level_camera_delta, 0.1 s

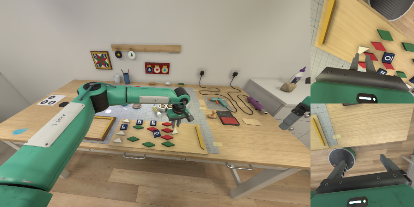R 534 300 249, 0 100 0, 100 0 -3, 110. L 122 487 415, 0 100 0, -97 0 -25, 21. Base. Camera 562, 0 61 79, 100 0 0

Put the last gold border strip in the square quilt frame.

R500500500 L563506484500517500500 B500500500
